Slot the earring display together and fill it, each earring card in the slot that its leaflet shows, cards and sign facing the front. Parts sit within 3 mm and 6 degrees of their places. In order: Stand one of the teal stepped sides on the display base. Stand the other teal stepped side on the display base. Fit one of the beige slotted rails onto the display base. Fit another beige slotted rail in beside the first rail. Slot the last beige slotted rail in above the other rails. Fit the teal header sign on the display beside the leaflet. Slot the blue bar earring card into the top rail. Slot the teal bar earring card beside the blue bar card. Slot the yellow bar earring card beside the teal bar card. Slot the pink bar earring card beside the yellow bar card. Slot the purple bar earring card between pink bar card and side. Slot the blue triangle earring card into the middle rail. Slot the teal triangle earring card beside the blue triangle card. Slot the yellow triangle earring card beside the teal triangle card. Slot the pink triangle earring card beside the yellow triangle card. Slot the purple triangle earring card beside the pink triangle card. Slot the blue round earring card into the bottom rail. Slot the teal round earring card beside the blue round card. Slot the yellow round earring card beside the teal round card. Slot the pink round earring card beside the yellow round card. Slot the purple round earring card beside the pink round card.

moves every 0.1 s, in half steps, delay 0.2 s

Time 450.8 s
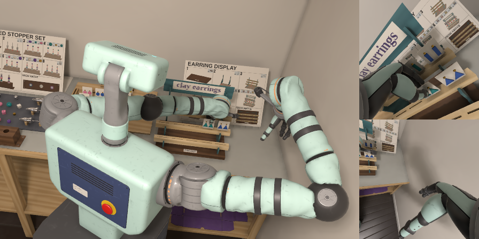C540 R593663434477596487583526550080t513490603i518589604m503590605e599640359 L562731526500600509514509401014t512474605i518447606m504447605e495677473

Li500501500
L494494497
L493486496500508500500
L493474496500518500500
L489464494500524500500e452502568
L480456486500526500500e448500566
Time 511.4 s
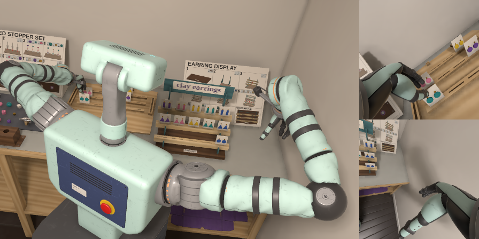C540 R593663434477596487583526550080t513490603i518589604m503590605e599640359 L410745578522597510496511401014t512474605i518447606m503447606e373669491

hold
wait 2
L503496497
hold
L501498496
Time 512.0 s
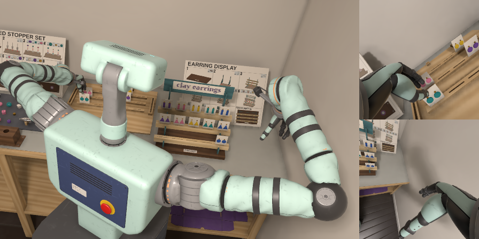C540 R593663434477596487583526550080t513490603i518589604m503590605e599640359 L410744578522597510496511401014t512474605i518447606m503447606e373669491

hold
hold
L501510501
L501524504
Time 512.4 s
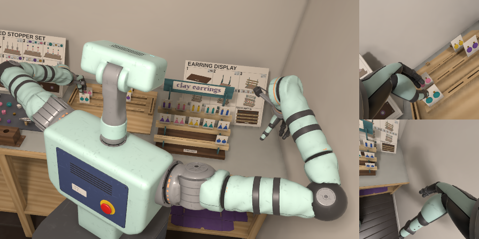C540 R593663434477596487583526550080t513490603i518589604m503590605e599640359 L411745577522597510496511401014t512474605i518447606m503447606e373669491

L500528500
L499526496
L499514496
hold
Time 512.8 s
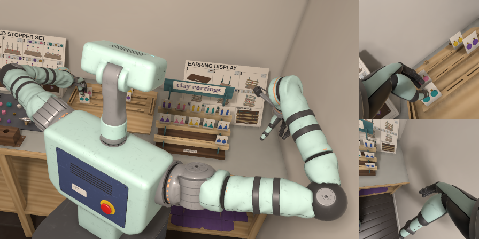C540 R593663434477596487583526550080t513490603i518589604m503590605e599640359 L411750578522597510496511401014t512474605i518447606m503447606e374674492

hold
hold
hold
Lt500494500i500507500m500506500
hold
